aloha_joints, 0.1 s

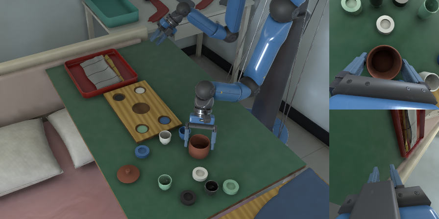R joints 4 -6 134 3 -86 -93, 502 -235 87, 67 0 -75, 75 0 67, 33. L joints 25 14 107 -19 -99 -144, 494 491 42, 18 44 -88, 93 -37 0, 94. Torso joints 547. Base. Camera 884 1376 1097, -20 -71 -67, -97 25 2
[0.443, 0.242, 1.869, -0.329, -1.728, -2.507, 1.00, 0.075, -0.098, 2.334, 0.054, -1.508, -1.631, 0.35, 0.547, 0.000, 0.000, 0.000]

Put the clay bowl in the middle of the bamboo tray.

[0.443, 0.243, 1.868, -0.329, -1.728, -2.507, 0.92, 0.075, -0.098, 2.334, 0.054, -1.508, -1.631, 0.35, 0.547, 0.000, 0.000, 0.000]
